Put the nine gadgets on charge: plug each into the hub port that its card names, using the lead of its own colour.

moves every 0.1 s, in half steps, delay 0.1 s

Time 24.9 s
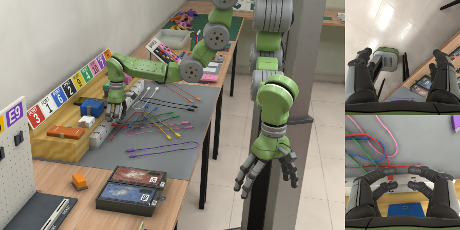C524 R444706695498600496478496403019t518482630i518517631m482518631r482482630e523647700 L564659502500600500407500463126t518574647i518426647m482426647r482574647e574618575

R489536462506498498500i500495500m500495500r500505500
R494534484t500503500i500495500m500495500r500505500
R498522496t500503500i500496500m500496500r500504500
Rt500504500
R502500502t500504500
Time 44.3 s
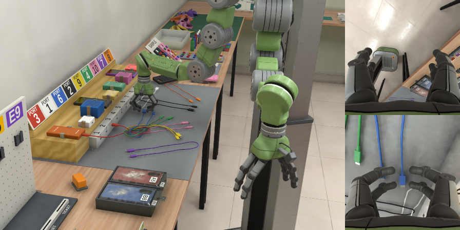C524 R470720755500600500400500506025t518479631i518521631m482521631r482479631e534650712 L564659502500600500407500463126t518574647i518426647m482426647r482574647e574618575

R500512502
R502508502
hold
hold
Rt500504500i500497500m500497500r500503500
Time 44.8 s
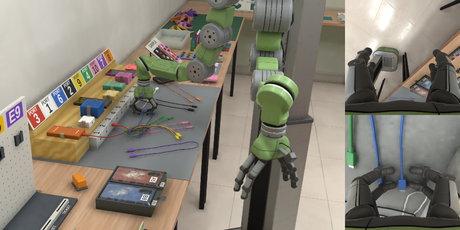C524 R470723755500600500400500506025t518479631i518521631m482521631r482479631e533650712 L564659502500600500407500463126t518574647i518426647m482426647r482574647e574618575

Rt500506500i500495500m500495500r500505500
Rr500505500
Ri500495500m500495500r500505500
Rt500502500i500495500m500495500r500505500
R502500500t500502500i500495500m500495500r500505500
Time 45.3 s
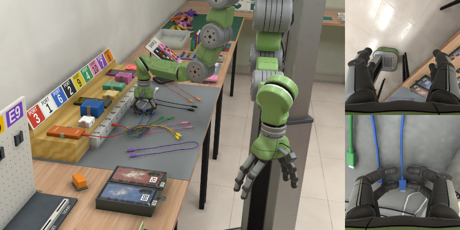C524 R470723755500600501400500506014t518485630i518515630m482516631r482485631e533651712 L564659502500600500407500463126t518574647i518426647m482426647r482574647e574618575

Rt500503500i500495500m500501500r500500499
Rt500503500i500495500m500501500r500500499
Rt500504500i500495500
Rt500504500i500495500
Rt500504500i500495500
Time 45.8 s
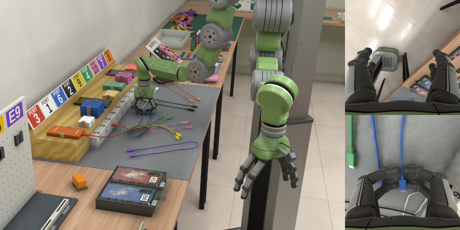C524 R470723755500600501400500506002t518489630i518508631m482515631r482485630e533651712 L564659502500600500407500463126t518574647i518426647m482426647r482574647e574618575

Rt500504500i500495500
Ri500495500
Rt500504499i500494499
Rt500504497i500492495m500492496r500507497
Rt500512490i500480485m500480488r500519489
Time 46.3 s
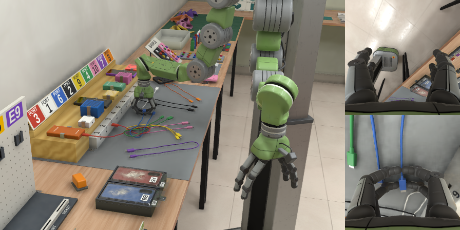C524 R470723755500600500400500506000t518491632i518506632m482516631r482485630e533651712 L564659502500600500407500463126t518574647i518426647m482426647r482574647e574618575

Rt500520484i500471474m500471478r500528479
Rt500521482i500470471m500470476r500530476
hold
R502492502i500469472m500471477
R502482502
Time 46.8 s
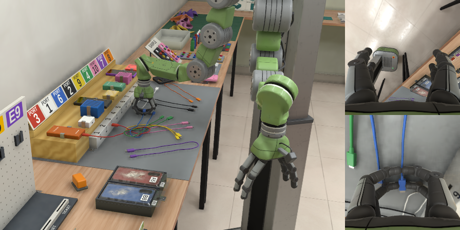C524 R470723755500600500400500506000t518492631i518506631m482513629r482486630e534651712 L564659502500600500407500463126t518574647i518426647m482426647r482574647e574618575

R500472502
R502466500
R500466500
R502474500
R502484500
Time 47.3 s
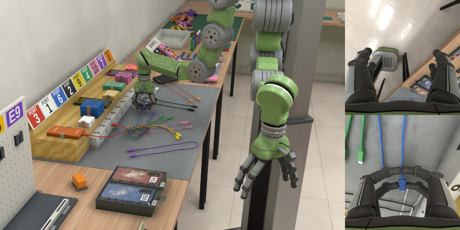C524 R470716755500600501400499506000t518492631i518506631m482513629r482486630e534650711 L564659502500600500407500463126t518574647i518426647m482426647r482574647e574618575

R502494502
hold
hold
hold
hold
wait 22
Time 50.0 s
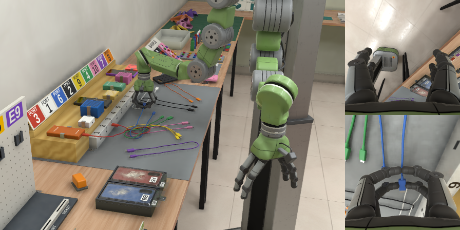C524 R470715755500600501400500506000t518492630i518506631m482513629r482486630e534650711 L564659502500600500407500463126t518574647i518426647m482426647r482574647e574618575

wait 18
R502490500500492500500
R502482500500480500500
R504474500500468500500
R506472500498458500500
R510470500498446500500
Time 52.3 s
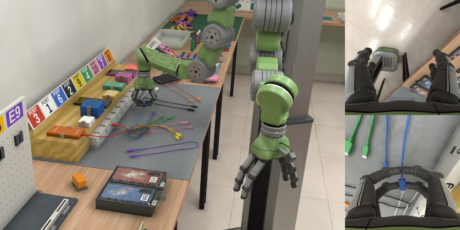C524 R471712755500600501400500493000t518492630i518506631m482513629r482486630e534650711 L564659502500600500407500463126t518574647i518426647m482426647r482574647e574618575

R516470498498438500500
R524480495498434500500
R528492493498432498500
R528506493500430498500
R524516493498428498500
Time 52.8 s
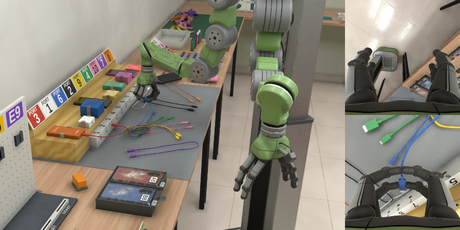C524 R475706754500600499418499442000t518492630i518506631m482513629r482486630e537650710 L564659502500600500407500463126t518574647i518426647m482426647r482574647e574618575

R514524496498430498500
R500530500500432498500
R478530505500440498500
R456530509500450500500
R444524513500472500500
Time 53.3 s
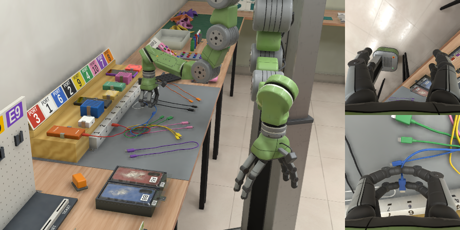C524 R475713753503600499470500404000t518492630i518506631m482513629r482486630e535650711 L564659502500600500407500463126t518574647i518426647m482426647r482574647e574618575

R442520511500490500500
R454512509
R470508507
R486502504
hold
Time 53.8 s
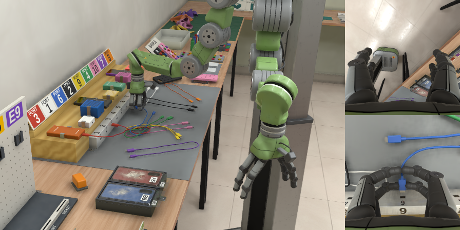C524 R463718756503600499479500402000t518492630i518506631m482513629r482486630e526647715 L563659502500600500407500463126t518574647i518426647m482426647r482574647e574618575

R502498500
hold
hold
hold
hold
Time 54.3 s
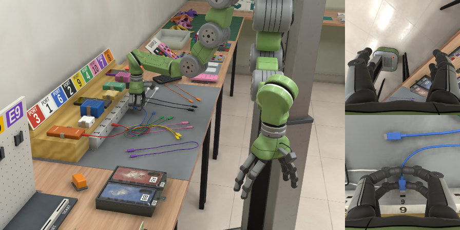C524 R463718756503600499478500402000t518492630i518506631m482513629r482486630e526647715 L564659502500600500407500463126t518574647i518426647m482426647r482574647e574618575

hold
hold
hold
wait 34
R494500502500500502500
R488500504
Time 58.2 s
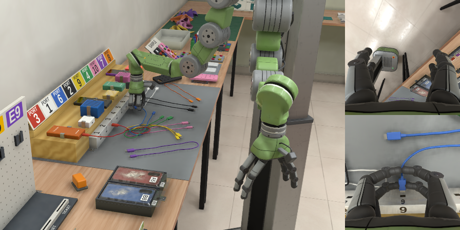C524 R463718756503600499478500402000t518492630i518506631m482513629r482486630e526647715 L564659502500600500407500463126t518574647i518426647m482426647r482574647e574618575

R488500504500498502500
R490500504
R492500502
R492498502
R492498502
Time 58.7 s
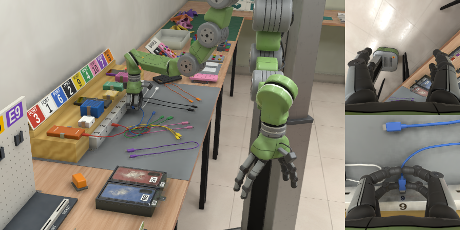C524 R459718757502600499479500402000t518492630i518506631m482513629r482486630e524646717 L564659502500600500407500463126t518574647i518426647m482426647r482574647e574618575

R488498504
R484498504
R480498506
R478496507
R478496507
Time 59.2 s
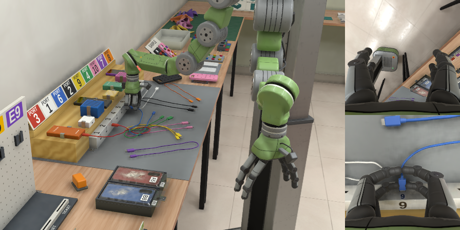C524 R458718757502600499479499402000t518492630i518506631m482513629r482486630e521645718 L564659502500600500407500463126t518574647i518426647m482426647r482574647e574618575

R482496506
R486496506
R492496504
R496496502
R498496502m500471477
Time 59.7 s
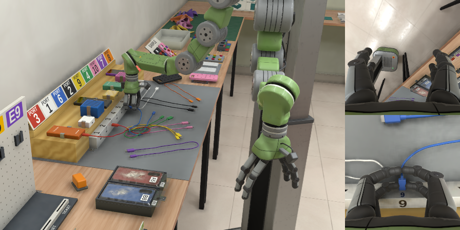C524 R457718757502600499479499402000t518492630i518506631m482513629r482486630e520645718 L564659502500600500407500463126t518574647i518426647m482426647r482574647e574618575

hold
hold
hold
Rt500518485i500472475m500473480r500528479
Rt500506493i500487488m500486490r500516490
Rt500492499i500507498m500502499r500500499
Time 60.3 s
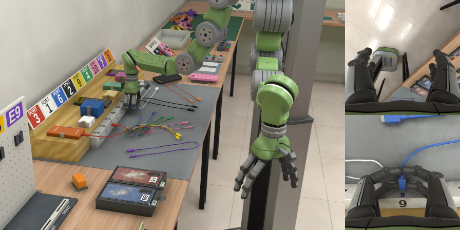C524 R457718757502600499479499402000t518492630i518506631m482513630r482486630e521645718 L564659502500600500407500463126t518574647i518426647m482426647r482574647e574618575

Rt500487500i500515500m500508501r500493501
Rt500486502i500518501m500510502r500492501
Rt500492502i500513502m500509502r500492501
Ri500505500m500503500r500497500
Rt500501500
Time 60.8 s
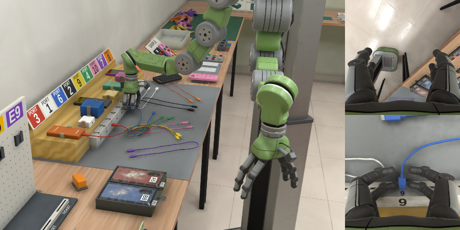C524 R456718757502600499479500402026t518478631i518521631m482521631r482479631e520645718 L564659502500600500407500463126t518574647i518426647m482426647r482574647e574618575

Ri500499500m500499500r500501500
Rr500501500
R504494500r500501500
R506484500
R514470500
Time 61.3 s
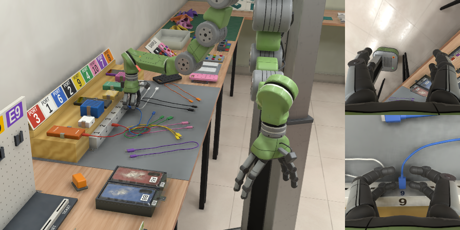C524 R457717757502600499479500402026t518479631i518521631m482521631r482479631e521645718 L564659502500600500407500463126t518574647i518426647m482426647r482574647e574618575

R524458497
R536450495
R552446491
R562448489
R568454486e547514475
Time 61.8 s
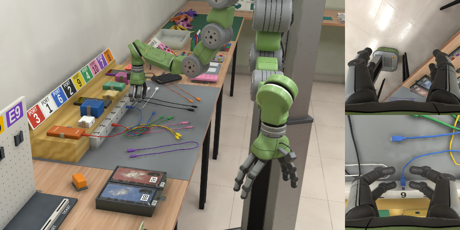C524 R465705756501600500479500402026t518479631i518521631m482521631r482479631e528647715 L564659502500600500407500463126t518574647i518426647m482426647r482574647e574618575

R564464487e543512477
R556476487e538508479
R544484491e528504483
R532492495
R518496498
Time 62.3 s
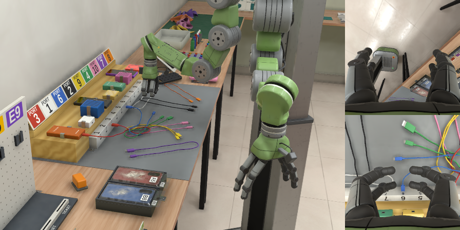C524 R479698752501600499479500402026t518479631i518521631m482521631r482479631e539649708 L564659502500600500407500463126t518574647i518426647m482426647r482574647e574618575

R508498500
hold
hold
B500499500
B495492500
B487479501
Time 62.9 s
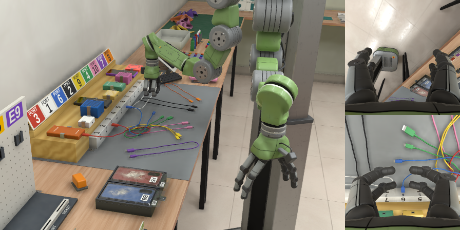C524 R481697752502600499479500402026t518479631i518521631m482521631r482479631e540650708 L564659502500600500407500463126t518574647i518426647m482426647r482574647e574618575

B478466501
R506504514 B473457501
B471456501
B475461501
B482472501
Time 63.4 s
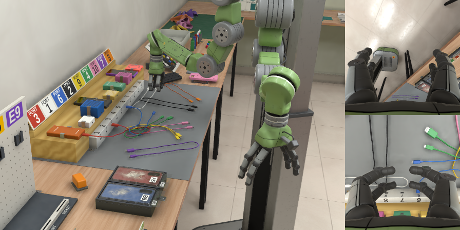C524 R486698772502600499480499402026t518479631i518521631m482521631r482479631e545650727 L570659522500600500407500462126t518574647i518426647m482426647r482574647e580618595

B492487501
hold
hold
hold
hold
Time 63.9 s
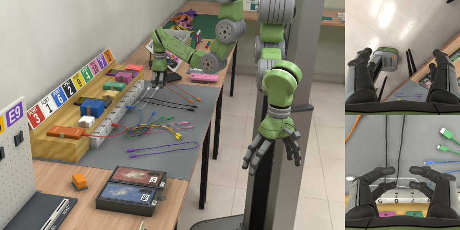C524 R488697778502600499480500402026t518479631i518521631m482521631r482479631e548650734 L573659529500600500407500462126t518574647i518426647m482426647r482574647e582618602

hold
hold
hold
hold
hold
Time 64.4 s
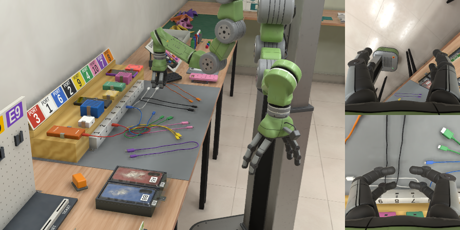C524 R488698780502600499480499402026t518479631i518521631m482521631r482479631e548650735 L573658530500600500407500462126t518574647i518426647m482426647r482574647e582618602

hold
R496512498
R494528500500498500500
R500538500500486500500
R510536496500470500500
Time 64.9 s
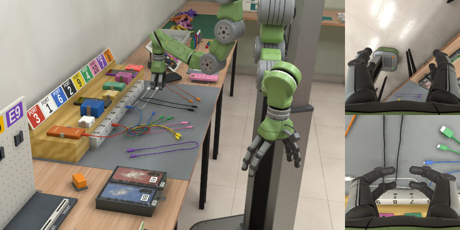C524 R487700778502600499480500402026t518479631i518521631m482521631r482479631e548650735 L573659529500600500407500462126t518574647i518426647m482426647r482574647e582618602

R522526491500452502500
R534516487500440502500
R538508487500434500500
R536502489500434500500
R534498493500434500500
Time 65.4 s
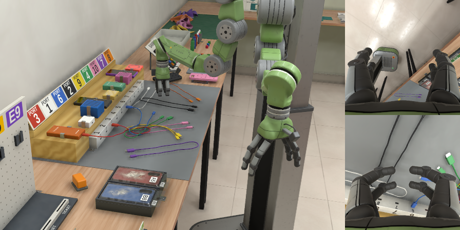C524 R493706776502600500524500403026t518479631i518521631m482521631r482479631e553651731 L573659529500600500407500462126t518574647i518426647m482426647r482574647e582618602

R532498495500432500500
R530496495500432500500
R528496493500432500500
R528494493500432500500
R528496493498432500500
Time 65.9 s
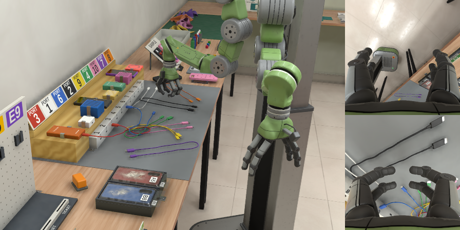C524 R501706774501600501575500434026t518479631i518521631m482521631r482479631e560650726 L573659529500600500407500462126t518574647i518426647m482426647r482574647e582618602

R528494495498432500500
R528496495500432500500
R528496495500432500500
R528498493500432500500
R528498495500434500500
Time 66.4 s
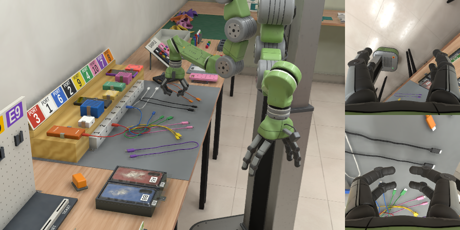C524 R508704772500600501600500495026t518479631i518521631m482521631r482479631e566648720 L573659529500600500407500462126t518574647i518426647m482426647r482574647e582618602

R530500495498434500500
R530500495498432500500
R530504493500432498500
R530506493500432498500
R530510493500432500500
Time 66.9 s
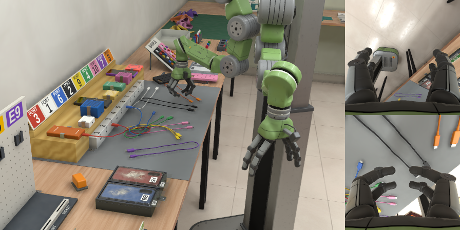C524 R515704770500600500588500548026t518479631i518521631m482521631r482479631e569646716 L573659529500600500407500462126t518574647i518426647m482426647r482574647e582618602

R530516493500434500500
R528522495500440500500
R520526498500448500500
R514528500500458500500
R508526500500474500500
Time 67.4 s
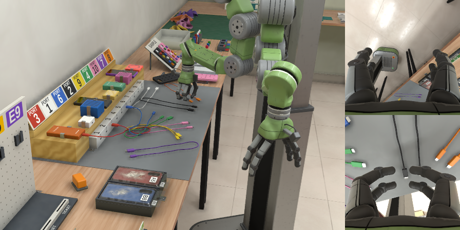C524 R522709768500600500549500587026t518479631i518521631m482521631r482479631e573645711 L573659529500600500407500462126t518574647i518426647m482426647r482574647e582618602

R504522502500486500500
R500512502
R500504502
hold
hold
R502516504500502500500
